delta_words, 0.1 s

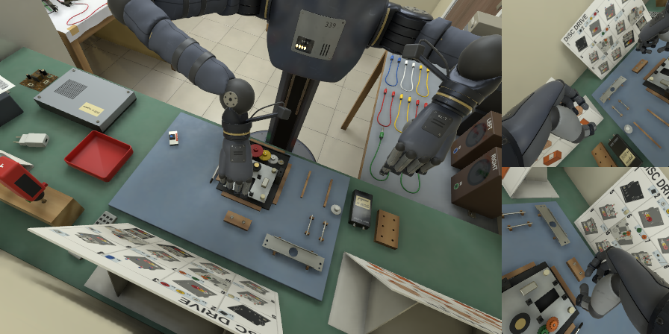R 38 595 330, 2 100 6, 7 6 -100, 5, tips 17 32 106, 18 62 108, 6 43 74, -10 40 66, -22 39 60. L 324 424 297, 0 100 0, 61 0 79, 15, tips 15 -26 124, 15 -68 126, 7 -44 74, -10 -40 66, -21 -39 60. Camera 708, 9 84 54, 99 -10 0

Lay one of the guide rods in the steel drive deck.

R right 40 down 10 near 16 ccw 12 tipright 1 close 1t500499500i500500500m500500500r500500500l501500499 L right 18 down 9 near 10 tipaway 0 open 1t500501500i500500500m500500500r500500500l500500500
